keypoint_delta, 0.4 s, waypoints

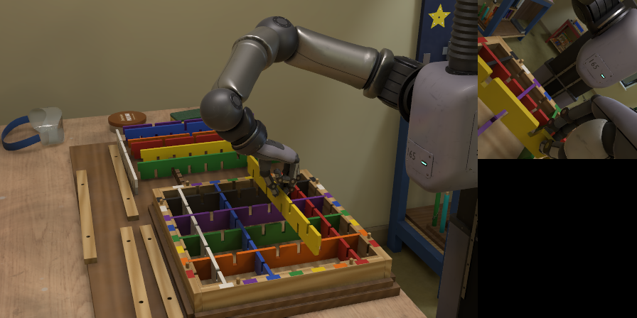R 73 514 1036, 7 100 2, 96 -8 28, 1, tips 13 32 104, 21 45 106, 6 46 105, -8 30 52. Base. Camera 636, 0 40 92, 100 0 0

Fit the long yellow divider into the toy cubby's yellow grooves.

R501520501506500501498500498t502520491i497491496m499490495r500500500
